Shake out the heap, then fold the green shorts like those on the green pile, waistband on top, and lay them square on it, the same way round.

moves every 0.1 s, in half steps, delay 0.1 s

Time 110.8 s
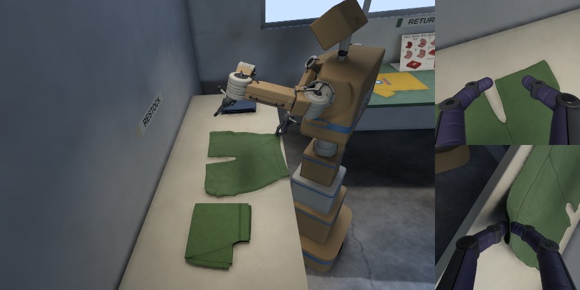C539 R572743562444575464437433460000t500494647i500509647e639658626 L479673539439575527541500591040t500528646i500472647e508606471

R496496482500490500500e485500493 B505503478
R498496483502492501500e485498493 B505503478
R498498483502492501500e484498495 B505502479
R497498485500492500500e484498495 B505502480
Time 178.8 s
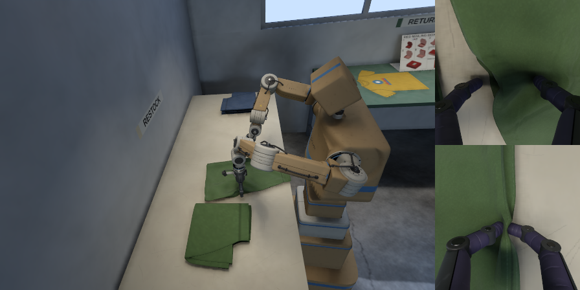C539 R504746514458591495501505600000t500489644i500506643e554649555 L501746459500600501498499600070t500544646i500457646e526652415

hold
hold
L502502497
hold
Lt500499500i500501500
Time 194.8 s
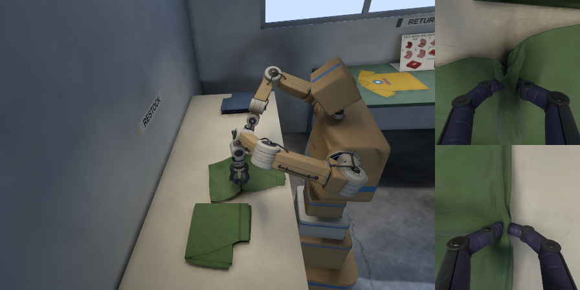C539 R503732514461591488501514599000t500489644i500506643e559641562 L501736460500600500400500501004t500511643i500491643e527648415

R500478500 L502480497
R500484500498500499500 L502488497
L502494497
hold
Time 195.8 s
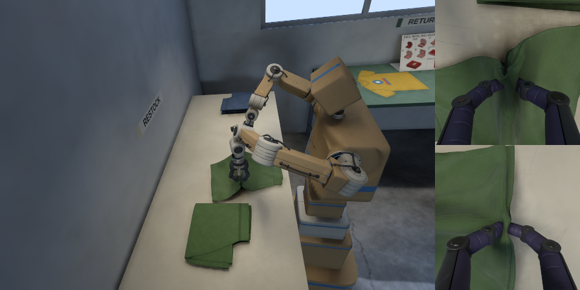C539 R503728515462591485501517599000t500489644i500506643e561639563 L501732460500600500400500501004t500511643i500491643e528645415

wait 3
R504492498 L502492497
R504484498497500500500 L502486497
R504472498496500499500 L505474497503502500500
R504462498495502496500 L505464497
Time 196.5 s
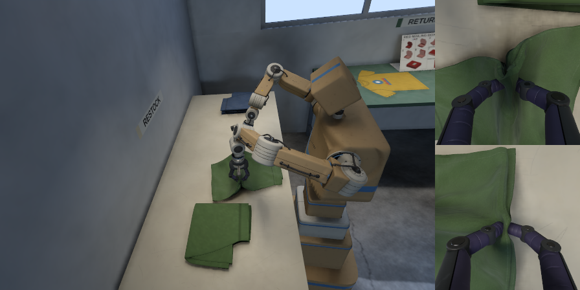C539 R504726515462591484501518598000t500489644i500506643e562639564 L501730460500600500400500501004t500511643i500491643e528645415

R508454496494502495500 L507456495506504499500
R511450496492502497500 L508452493506504499500e510464480
R513446493492502497500 L512450491506504499500e515456481
R516448492494504495500 L513450490506504499500
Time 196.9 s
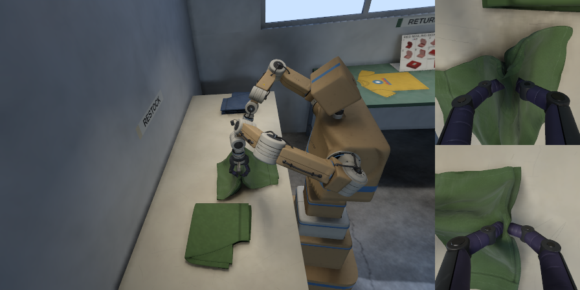C539 R505716514465591480503523597000t500489644i500506643e565635566 L502721460500600504400500504004t500511643i500491643e529639411

R515450491494504495500 L513452490506504499500
R516450490494502495500 L514454488504504498500
R519450489492502497500 L514454488504506498500
R520450490492502497500e519478502 L516452490506506499500
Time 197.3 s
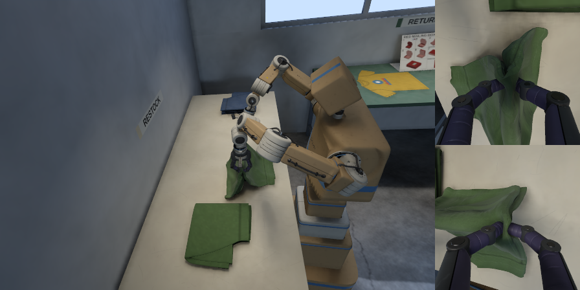C539 R508706512467591476506528596000t500489644i500506643e569630567 L505711458501600508400501507004t500511643i500491643e531631406

R521452489492502494500 L517454488506504499500
R523452487492502494500 L517454485506504499500
R524450486491502495500 L520452485507504498500e517472475
R530450485491504495500 L522452484507506498500e523466474
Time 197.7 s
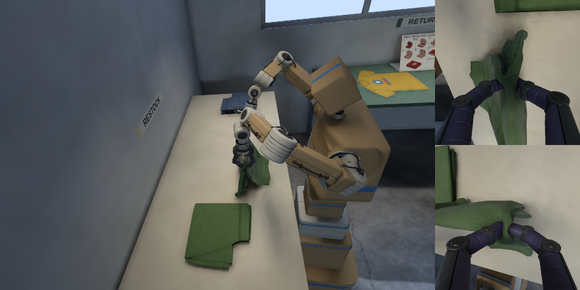C539 R513696510470591471509533594000t500489644i500506643e573626568 L508701456502599512401500511004t500511643i500491644e534626399

R534450483494504495500 L525452481506506499500
R536450480494502495500 L528452481506504499500
R539454477491502495500 L529456479507504498500
R540458478491502495500 L530462478506506499500
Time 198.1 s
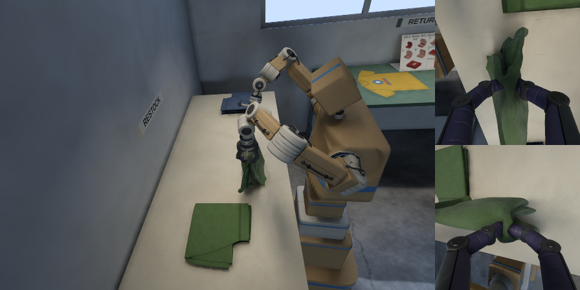C539 R520685506472590466512538592000t500489644i500506643e578622570 L513691452503599517401500515004t500511643i500491644e538620392

R542466479492502494500 L532468479504506498500
R543472478492502494500 L533474478504506498500
R545478475491502495500 L534478476506506499500
R549480473491502495500 L538480474507504498500
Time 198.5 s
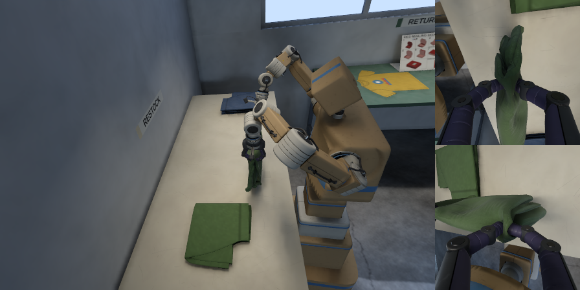C539 R528679501474588461516544589000t500489644i500506643e582620571 L520685447504598520402500519004t500511643i500491644e541617384

R555482472492502494500 L539482472507504498500
R556484470492504494500e515494507 L541484471506506499500
R552488472494502495500 L539490472504506498500
R547492476495502496500 L536494477504504498500
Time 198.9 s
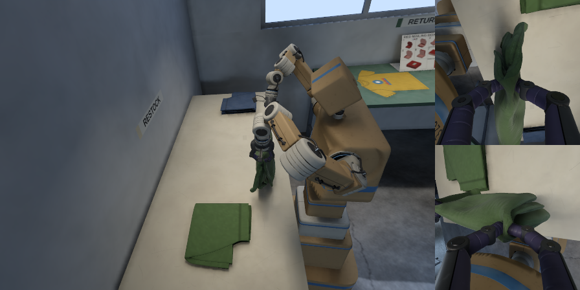C539 R540676495476587457519548586000t500489644i500506643e585619574 L528682442505597525403499522004t500511643i500491644e544618373

R534496483495500496500 L525496484
R521496489496500499500 L516496490
R511498496 L509496495
hold
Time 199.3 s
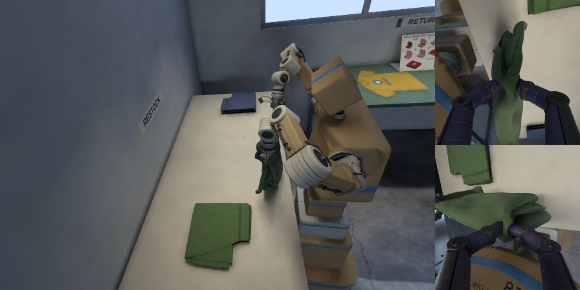C539 R546675491477586454521550584000t500489644i500506643e586619574 L532682439506596526403500523004t500511643i500491644e545619367

hold
R503496500
hold
hold
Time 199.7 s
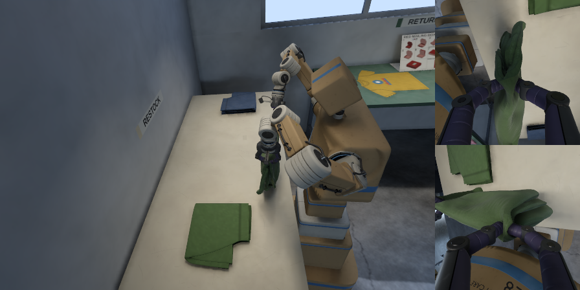C539 R546675491477586454520550584000t500489644i500506643e586619574 L533682438506596526403500523004t500511643i500491644e546619367

hold
R503496500
L503496502
hold
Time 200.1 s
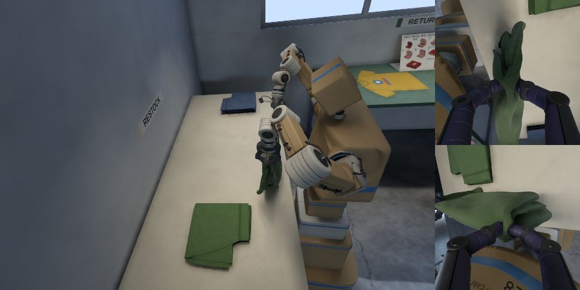C539 R546675491477586454520550584000t500489644i500506643e586619574 L533682438506596526403500523004t500511643i500491644e546619367

L503498500
hold
hold
hold
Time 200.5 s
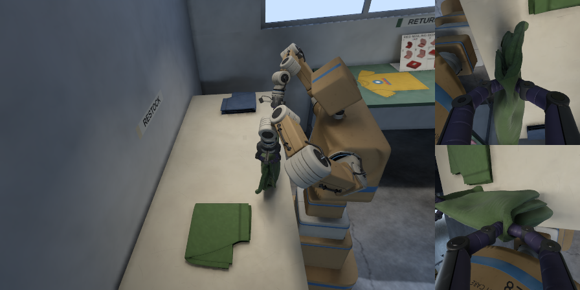C539 R546675491477586454520550584000t500489644i500506643e586619574 L533682439506596526403500523004t500511643i500491644e546619367

hold
hold
hold
hold
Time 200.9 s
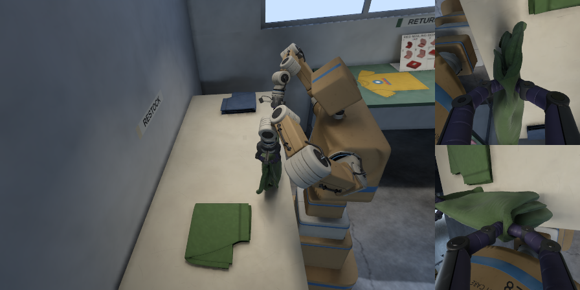C539 R546675491477586454520550584000t500489644i500506643e586619574 L533682439506596526403500523004t500511643i500491644e546619367

hold
hold
hold
hold
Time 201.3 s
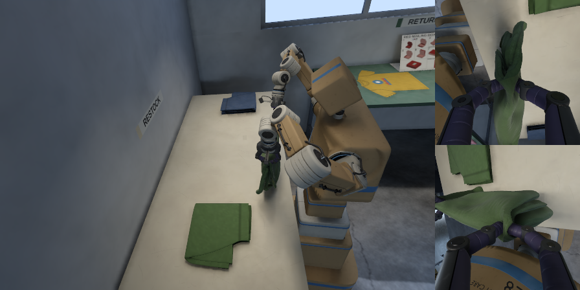C539 R546675491477586454520550584000t500489644i500506643e586619574 L533682439506596526403500523004t500511643i500491644e546619367

hold
hold
hold
hold
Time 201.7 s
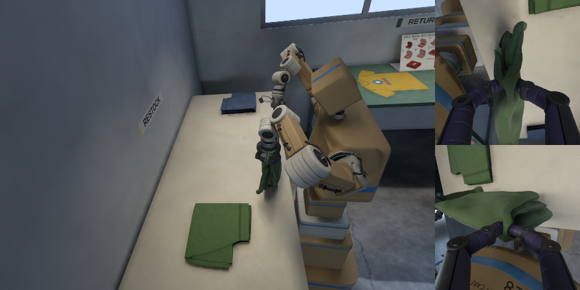C539 R546675491477586454520550584000t500489644i500506643e586619574 L533682439506596526403500523004t500511643i500491644e546619367

hold
hold
hold
hold
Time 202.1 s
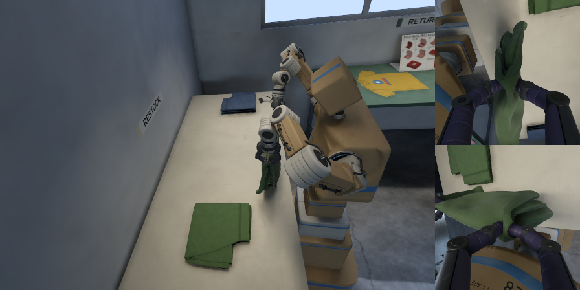C539 R546675491477586454520550584000t500489644i500506643e586619574 L533682439506596526403500523004t500511643i500491644e546619367

hold
hold
hold
hold
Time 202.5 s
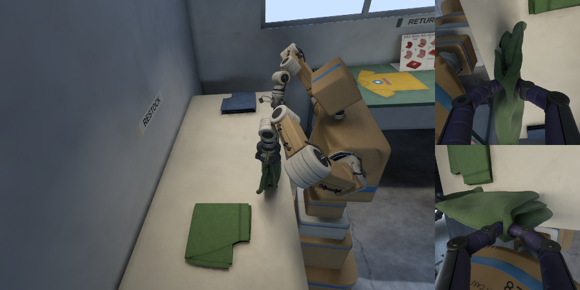C539 R546675491477586454520550584000t500489644i500506643e586619574 L533682439506596526403500523004t500511643i500491644e546619367

hold
B501504502
B502513505
B504526509
